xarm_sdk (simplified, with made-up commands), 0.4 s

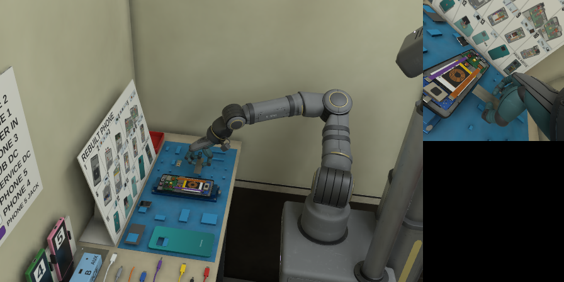R 463 -135 45, -2 6 -100, 100 -5 -2, 9, tips 15 23 91, 15 54 91, 5 37 56. Base. Camera 265 979 928, 12 -81 -57, -99 -16 3
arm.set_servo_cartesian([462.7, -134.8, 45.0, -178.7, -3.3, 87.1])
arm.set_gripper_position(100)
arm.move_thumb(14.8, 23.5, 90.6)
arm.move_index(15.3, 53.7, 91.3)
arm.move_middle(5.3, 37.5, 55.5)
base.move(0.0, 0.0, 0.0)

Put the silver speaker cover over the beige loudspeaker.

arm.set_servo_cartesian([429.6, -64.2, 41.6, -177.7, -8.7, 86.1])
arm.set_gripper_position(0)
arm.move_thumb(15.1, 26.6, 89.6)
arm.move_index(15.6, 50.9, 90.3)
arm.move_middle(5.3, 37.5, 55.4)
